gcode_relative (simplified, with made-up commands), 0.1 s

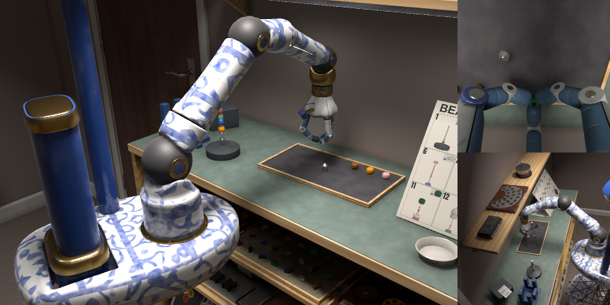R 584 159 75, -1 0 -100, 17 98 0, 7, tips 0 -11 131, 10 5 132, -11 7 132. Base. Camera -231 -987 694, 37 83 -42, 90 -43 -5

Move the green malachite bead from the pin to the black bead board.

G91 G1 X4.3 Y-3.9 Z-18.1 A0.0 B0.0 C0.0 S0.0
